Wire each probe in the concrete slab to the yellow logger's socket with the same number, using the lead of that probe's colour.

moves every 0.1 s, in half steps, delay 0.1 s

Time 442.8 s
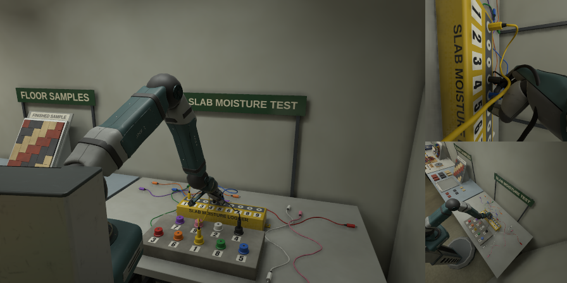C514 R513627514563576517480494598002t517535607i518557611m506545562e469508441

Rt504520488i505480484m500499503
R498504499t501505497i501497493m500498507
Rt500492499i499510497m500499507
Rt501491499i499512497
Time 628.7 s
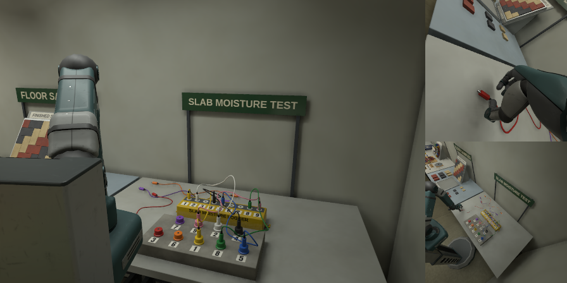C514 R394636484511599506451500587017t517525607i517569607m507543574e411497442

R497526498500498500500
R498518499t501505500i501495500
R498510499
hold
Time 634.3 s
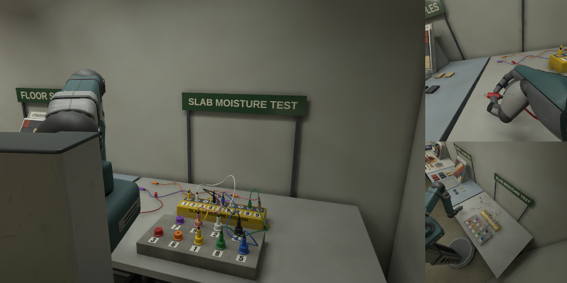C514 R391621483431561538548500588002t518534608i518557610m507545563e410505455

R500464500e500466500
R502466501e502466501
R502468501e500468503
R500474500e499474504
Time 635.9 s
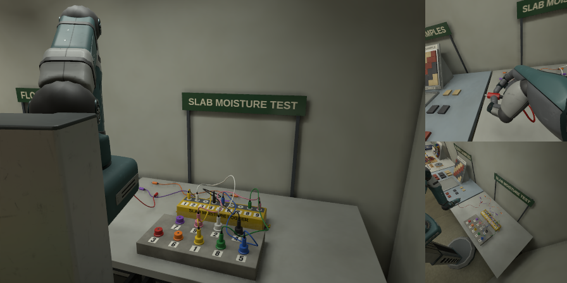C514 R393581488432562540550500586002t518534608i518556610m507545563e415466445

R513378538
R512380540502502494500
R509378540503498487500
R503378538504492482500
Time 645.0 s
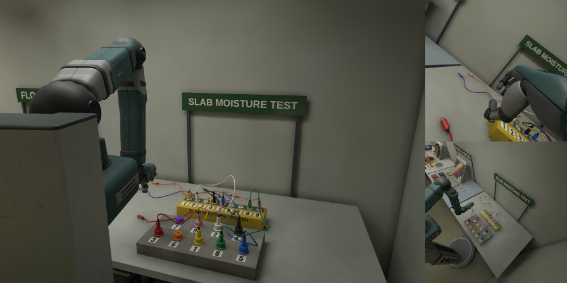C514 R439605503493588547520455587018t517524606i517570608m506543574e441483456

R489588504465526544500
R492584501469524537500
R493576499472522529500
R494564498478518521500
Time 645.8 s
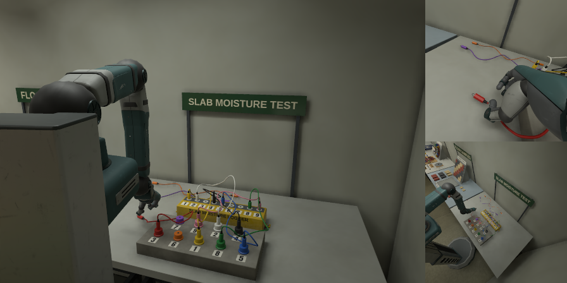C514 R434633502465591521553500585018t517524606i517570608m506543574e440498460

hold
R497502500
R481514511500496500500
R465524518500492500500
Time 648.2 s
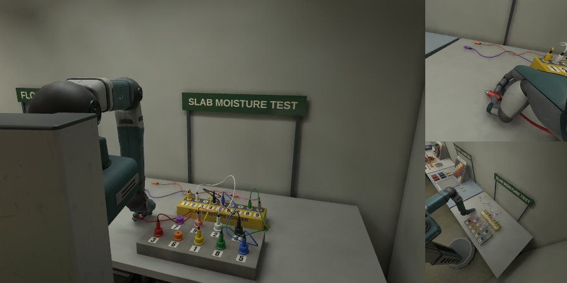C514 R427643506456583533559500581002t518533606i519557609m506543571e435511462

R500504497531526535500
R501504498526518528500m500500497
R501502498518510516500
hold
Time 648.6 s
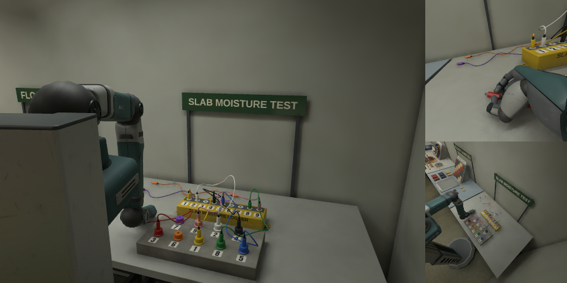C514 R426643507446563556572500569002t518533607i519557608m506543567e435523461

hold
Rt500504498i501493497
Rt501513493i503486492m500501501
Rt502521487i505479485m500501500
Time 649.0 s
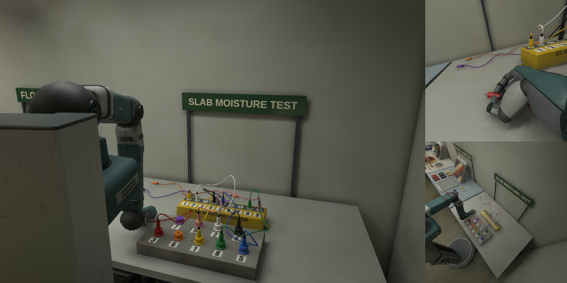C514 R426643507446561558573500569002t518533607i519557609m506543566e435525461

Rt503525483i506476480m500501498
R500498500
R500490500t503526482i506475480m500500497
R502460501t503527481
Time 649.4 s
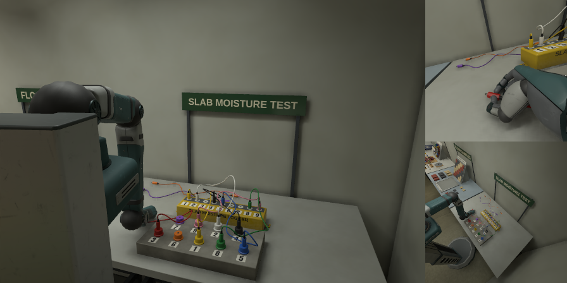C514 R426642507446561558573500569003t518533607i518557609m506545565e435525461

R504430501
R509404502499498492500
R513388503498494483500
R520380503497490475500
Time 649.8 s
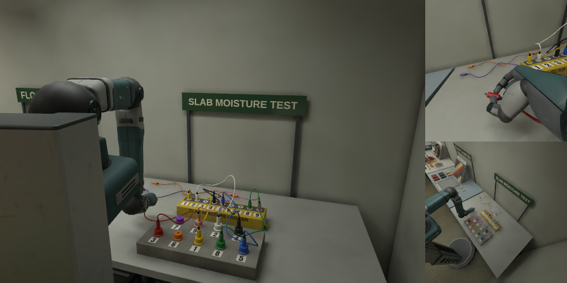C514 R428626507448564557572497570002t518533608i519556609m506544563e436511462

R528380507497488468500
R537386508497486462500
R541390509496484459500
R543392511493482457500
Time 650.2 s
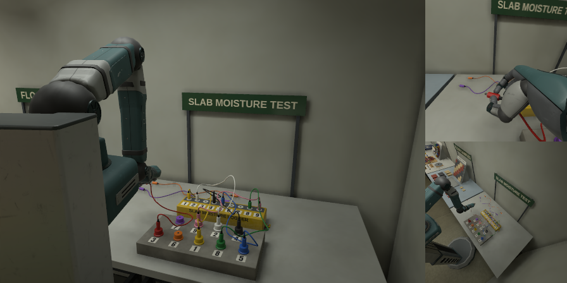C514 R436601508461577551562481576002t518533608i519556609m506544563e440483456

R545396510492482455500
R547400511492482455500
R551404512491480453500
R557410512490480451500
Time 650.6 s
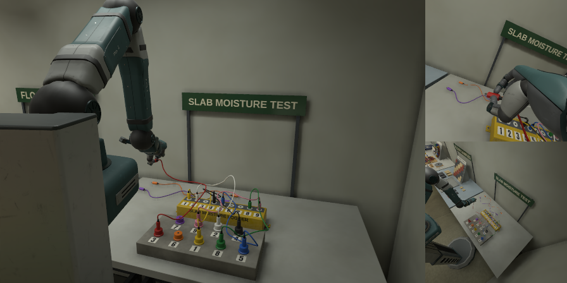C514 R446579510482589543542468585002t518533608i519556609m506544563e443460443

R564420512490480451500
R574434515488482450500
R583452517485482450500
R591480520485482450500
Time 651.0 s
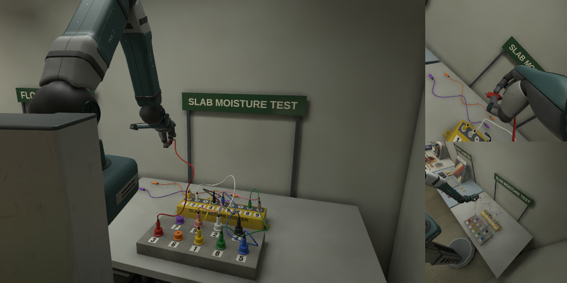C514 R462564513510593535517464592002t518533608i519556609m506544563e446447429

R595506521483482451500
R596536520483482454500
R590556518485482455500
R577578515483480456500
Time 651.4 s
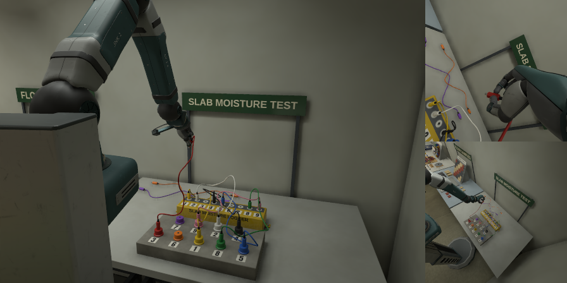C514 R482567517539588527492474596002t518533608i519556609m506544563e452450431

R563592511484480459500
R541608506484480465500
R523618503488480470500
R509622502492486478500
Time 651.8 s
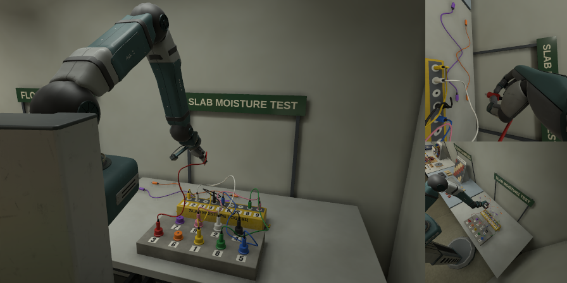C514 R495587520558578525472490596002t518533608i519556609m506544563e460465442

R500618500496492489500
R498608499498496496500
R498594499
R498576499t502527479m500501499
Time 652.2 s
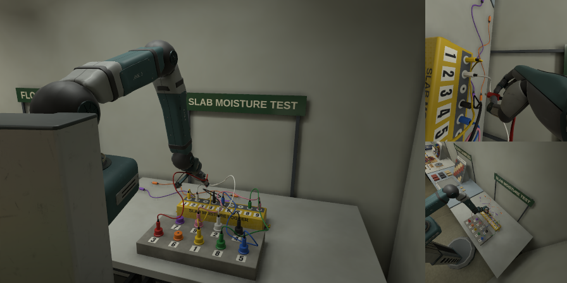C514 R496612520563574526467496594002t518533608i519556609m506544563e464486452

R497558500t503528479i506474479
R497532500
hold
hold
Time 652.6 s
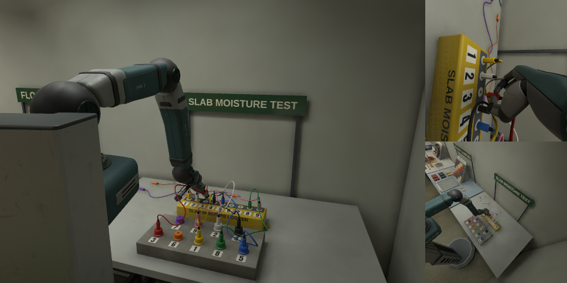C514 R496622520563574526467496594003t518533608i519556609m506545562e465498455

hold
hold
R494502498503494490500
R488506496506488482500
R490510497504490485500
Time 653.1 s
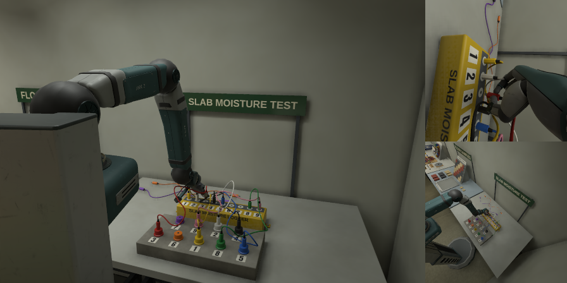C514 R495622520565570529464496593003t518533608i518556610m506545562e465498455

R496512499
R498512499
R501510498
R501510498
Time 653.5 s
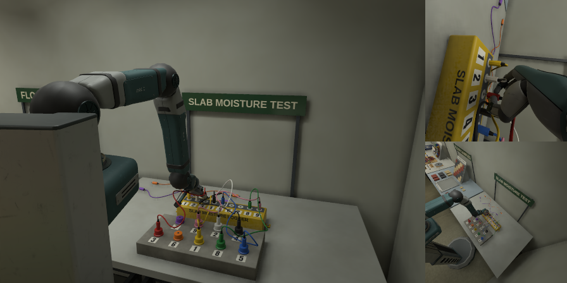C514 R494624520567567532461496592003t518533608i518556610m506545562e464501456

R500510497500500500500
hold
hold
R498502499
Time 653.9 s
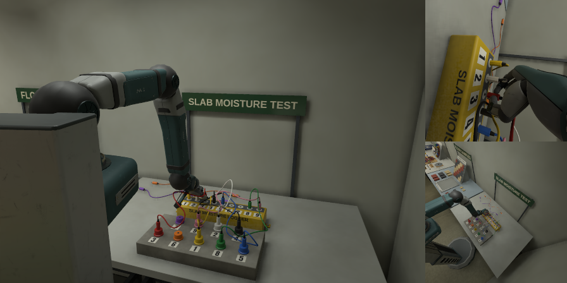C514 R494624520567567532461496592003t518533608i518556610m506545562e465502456

R498496499
R502494501
R502494501
R502500501
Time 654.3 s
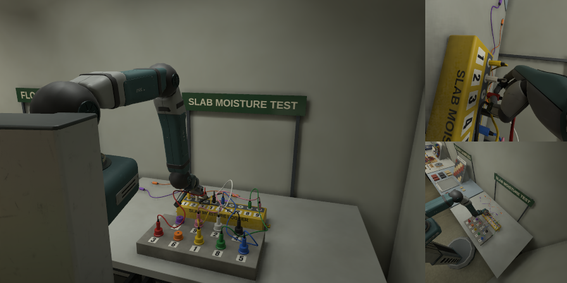C514 R494623520567567531461496592003t518533608i518556610m506545562e465501456

R499508502
R499510502
R500510500
hold
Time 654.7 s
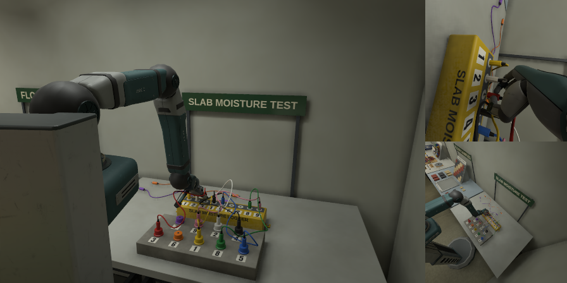C514 R494624520567567532461496592003t518533608i518556610m506545562e465502456

hold
R500502500
R501498498
R501494498
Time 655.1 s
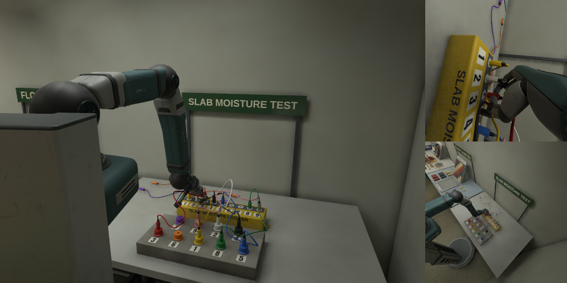C514 R494624520567567532461496592003t518533608i518556610m506545562e465502456

R502494497
R502500497
R501508498
R500510500
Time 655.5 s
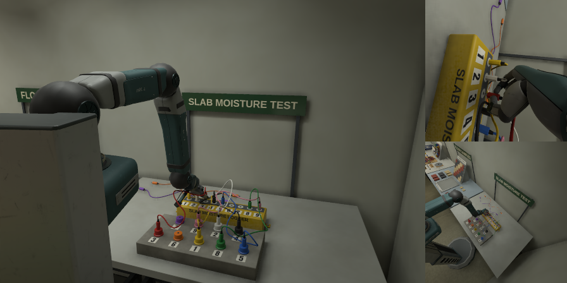C514 R495624520567567531461496592003t518533608i518556610m506545562e465501456

R498510499
hold
hold
hold
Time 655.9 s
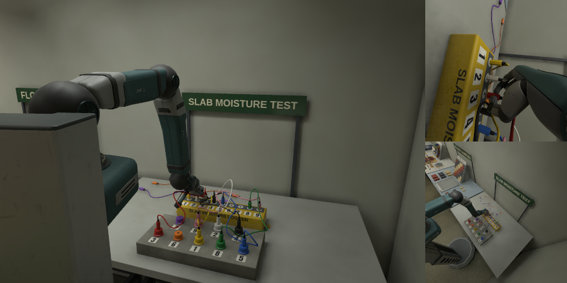C514 R495624520567567532461496592003t518533608i518556610m506545562e465502456

R500502500
R498498499
R495494496
R492494494
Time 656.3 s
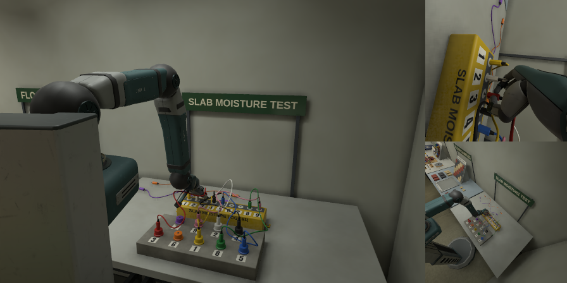C514 R495624520567567531461496592003t518533608i518556610m506545562e465502456

R494500495
R497508498
R497510498
R497510498
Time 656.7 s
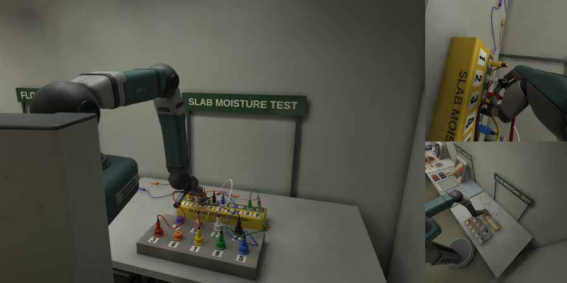C514 R494624519567567532461496592003t518533608i518556610m506545562e464501456

hold
hold
hold
R501510498498502503500
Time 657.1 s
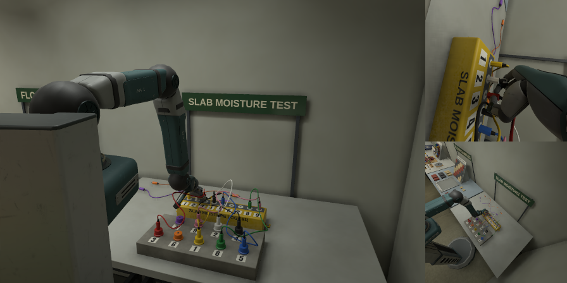C514 R494624519567567532461496592003t518533608i518556610m506545562e464502456

R501512498497504508500
R501516498495504509500
R501518498495504509500
R502518497495506509500
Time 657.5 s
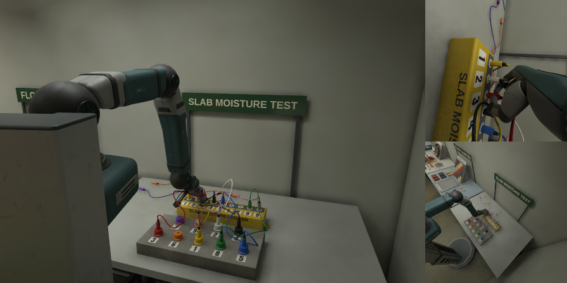C514 R494625519565571529464495593003t518533608i518556610m506545562e465502456

R502520497495506509500
hold
hold
hold
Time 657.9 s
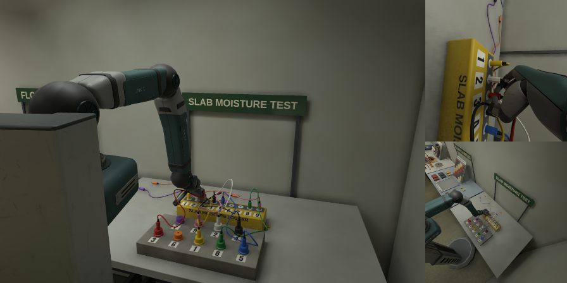C514 R494626519562574526467495594002t517534607i518557610m506545562e465502456

Rt505528480i507472476
hold
hold
R499514494
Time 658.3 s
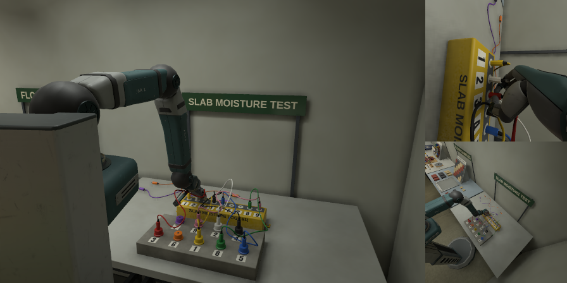C514 R494627519562574526467495594002t516535607i518557611m506545562e465502456

R499516494
R499518494
R499520494
hold
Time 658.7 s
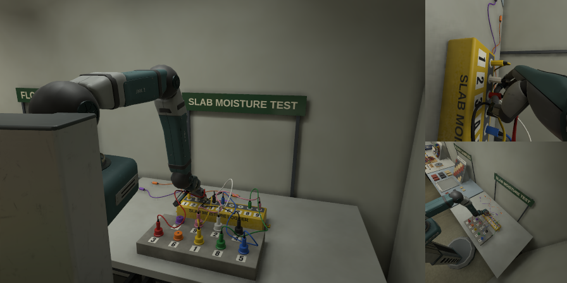C514 R494627519562574526467495594002t516535607i518557611m506545562e465503456

hold
R500510497
R498504499500500500500t506527481i507473478
Rt504520488i505480484m500499503
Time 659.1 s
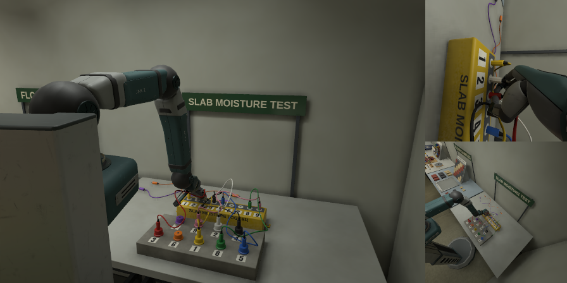C514 R494627520562574526467494594002t516535607i518557611m506545562e465503456

R498504499t502505497i501497493m500499506
Rt501492499i499510496m500499510
Rt501491499i499512497m500499509
Rt501489500i498513499m500501506
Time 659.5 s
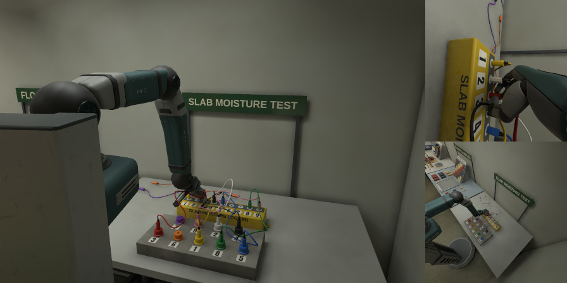C514 R494627519562574526467494594005t517532606i518561607m506544570e465503456

Rt500494501i499509500m500500505
Rt500498500i500503500m500500504
R503496500t500501500i500498500m500500504
R500466500i500497501
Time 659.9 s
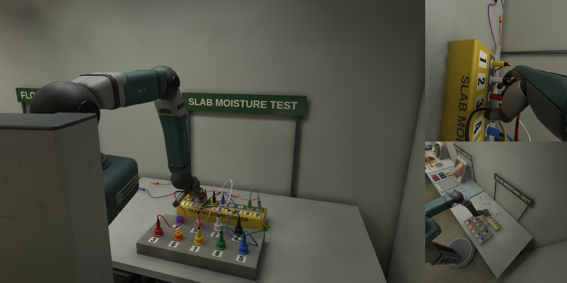C514 R494627519562574526467494594018t517525606i517571607m506544576e465502456

R496434502500500503500
R487406507501506511500m500500498
R479396514503512522500i500499500m500500497
R469396527504516531500
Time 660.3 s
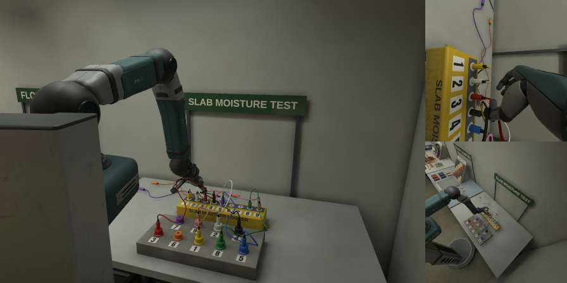C514 R492612520558577525470492595016t517526606i517569608m506544576e463491454

R456402537506518535500
R441416546505518539500
R432430551504518541500
R424446558505518542500
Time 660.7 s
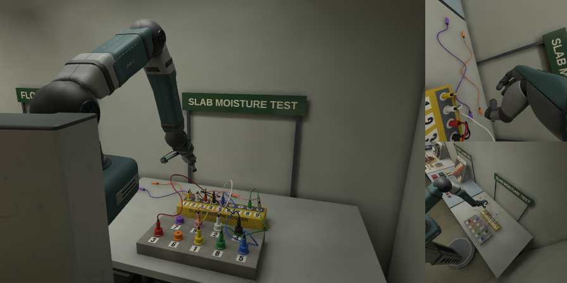C514 R480593528538590522486482597016t517526606i517569608m506544575e457473449

R419462564505518542500
R415478566504518541500
R410488566502518540500
R410500566500518538500
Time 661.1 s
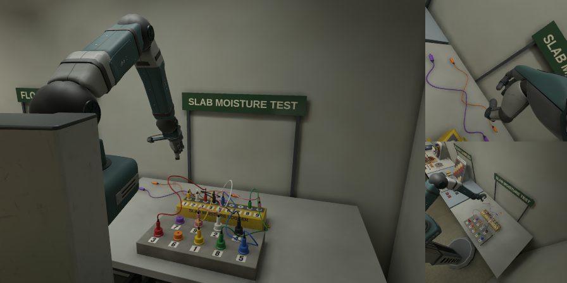C514 R462586542513597520506479598016t517526606i517569608m506544575e449470449

R409508568500516536500
R409516568498516534500
R410522566498518534500
R411530565497518533500
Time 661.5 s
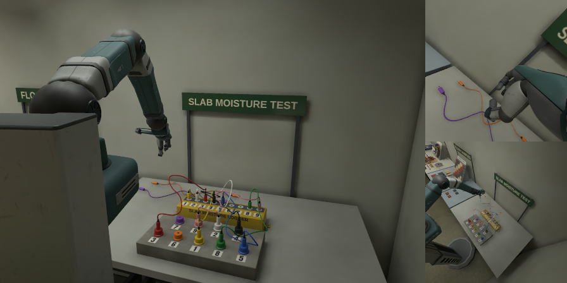C514 R442588556489598519523484596016t517526606i517569608m506544575e441478454

R413534562495518532500
R424536555496516528500
R437536545497516523500
R454536533498514519500
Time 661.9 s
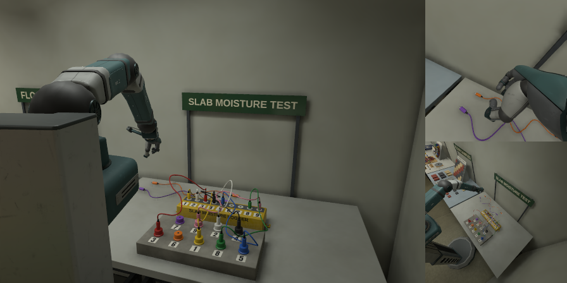C514 R422596569468593517539496592016t517526606i517569608m506544575e433498460

R470532522499510514500
R486520512499506507500
hold
hold
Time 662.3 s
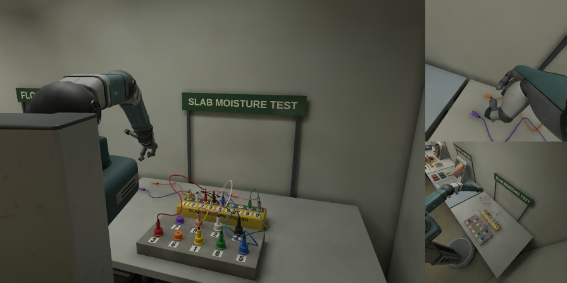C514 R418601572463591518544500590016t517526606i517569608m506544575e431506461

R501498498500500500500
R500500500
hold
hold
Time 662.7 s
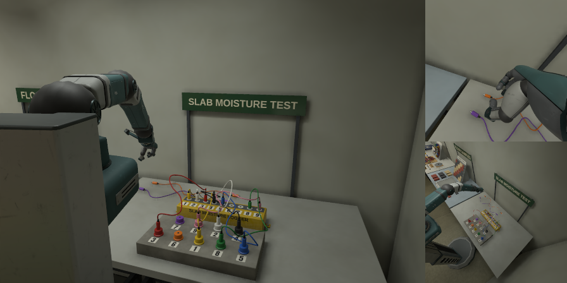C514 R418601572463591518544500590016t517526606i517569608m506544575e431506461

R500506500e500506500
R500520500e500520500
R500534500e500534500
R500546500e500544500
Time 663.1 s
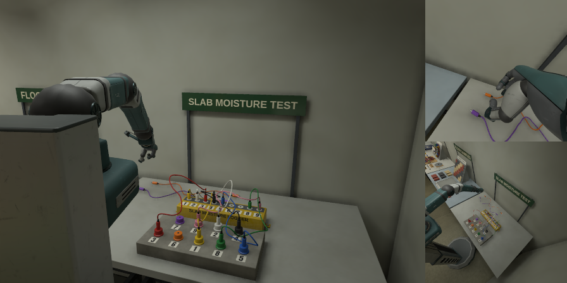C514 R418605572463591518544500590016t517526606i517569608m506544575e431510461

R500548500e500548500
R500546500e500546500
R501544498e500544500
R500544500e500544500
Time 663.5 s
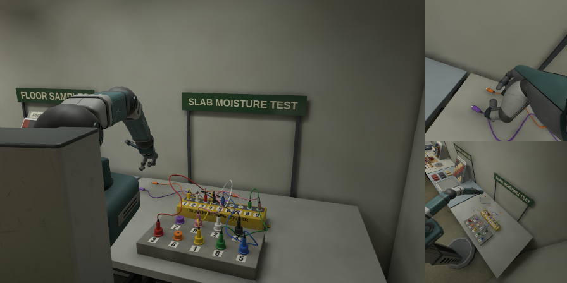C514 R418614572463591518544500590016t517526606i517569608m506544575e431518461

R500542500e500544500
R500542500e500542500
R500540500e500540500
R500536500e500536500
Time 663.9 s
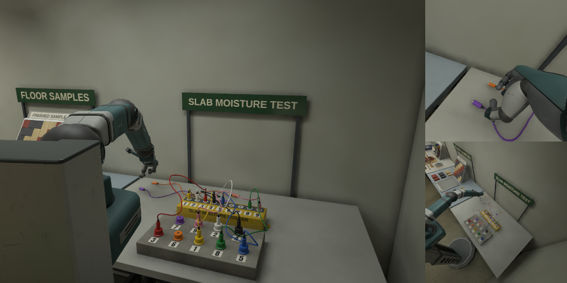C514 R418624572463591518544500590016t517526606i517569608m506544575e431530462

R501530498e500530500
R501534498e500534500
R500534500e500536500
R499524502e500528500
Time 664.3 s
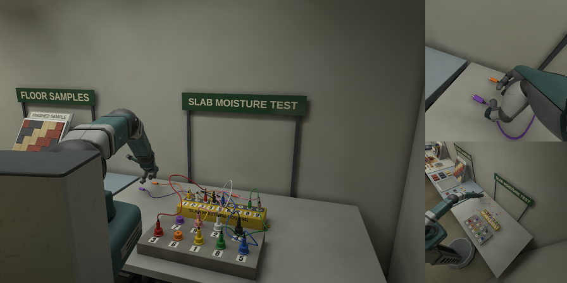C514 R418631572463591518544500590016t517526606i517569608m506544575e431535461

R500510500
hold
hold
hold
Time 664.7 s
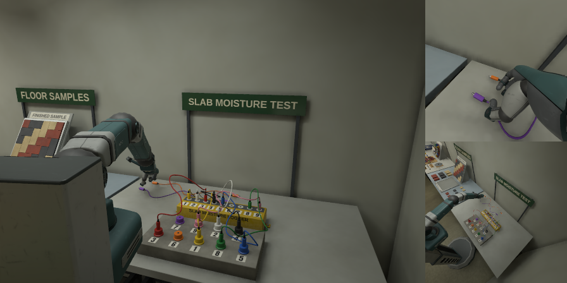C514 R418633572463591518544500590016t517526606i517569608m506544575e431538461

hold
R481514511500498500500
R461526520500496500500
R461538520500494500500
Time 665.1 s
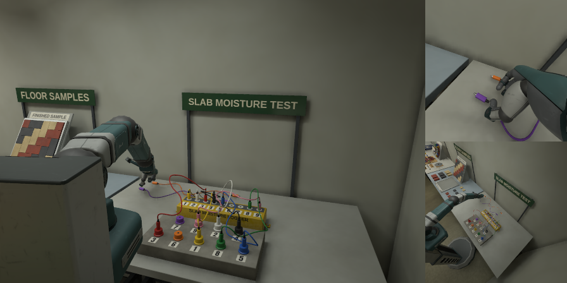C514 R415635574463591517543500590016t517526606i517569608m506544575e430541462

R473538515
R485532506
R493524502t501504500i501495500
R499514502
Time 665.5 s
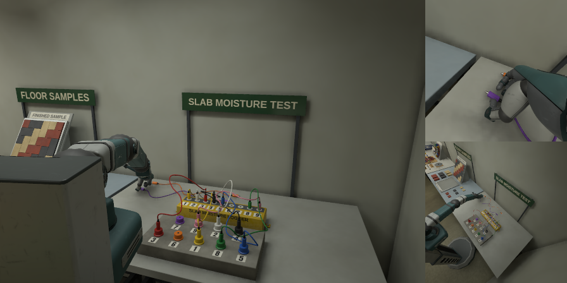C514 R410642576462591516541500591016t517526606i517568608m506544575e428555461

Ri501495500
Rt500503500i500495500
Ri500495500
Rt500502500i500495500
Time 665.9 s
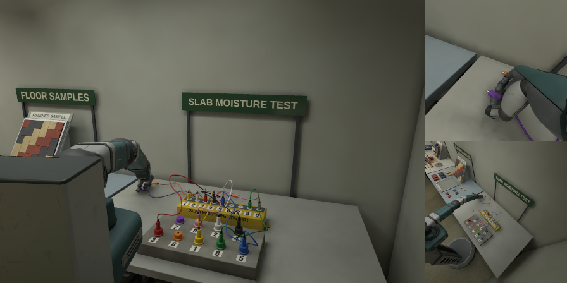C514 R410643576462591517541500591008t518530606i518562608m506544574e428558460

Rt500502500i501495500
Rt500503500i501495500
Rt500504500i501495500
Rt500500499i500499499
